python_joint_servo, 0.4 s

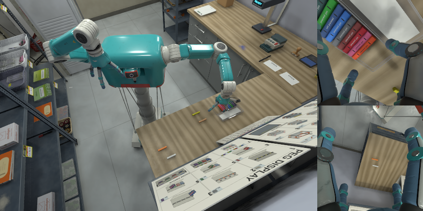R joints 128 32 -64 69 125 -115 -13, 352 -24 502, 0 0 -100, 0 100 0, 126, tips 0 -73 123, 72 0 123, 0 72 123, -72 0 123. L joints -39 74 29 108 -102 84 26, 219 611 43, 1 0 -100, 90 44 1, 68, tips 0 41 123, 93 0 111, 0 -40 123, -92 0 112. Torso joints 522. Base. Camera 873 300 1027, -55 -11 -83, -7 99 -8
right.servo_j([2.238, 0.560, -1.118, 1.196, 2.187, -2.013, -0.221])
right.gripper.move(0.126)
right.move_thumb(0.000, -0.073, 0.123)
right.move_index(0.072, 0.000, 0.123)
right.move_middle(0.000, 0.072, 0.123)
right.move_ring(-0.072, 0.000, 0.123)
left.servo_j([-0.674, 1.295, 0.498, 1.894, -1.774, 1.459, 0.449])
left.gripper.move(0.068)
left.move_thumb(0.000, 0.041, 0.123)
left.move_index(0.093, 0.000, 0.111)
left.move_middle(0.000, -0.040, 0.123)
left.move_ring(-0.092, 0.000, 0.112)
torso.move(0.522)
base.move(0.000, 0.000, 0.000)

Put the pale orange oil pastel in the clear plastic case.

left.servo_j([-0.366, 1.452, 0.205, 2.018, -1.726, 1.460, 0.463])
left.move_index(0.096, 0.000, 0.109)
left.move_middle(0.000, -0.041, 0.123)
left.move_ring(-0.096, 0.000, 0.109)
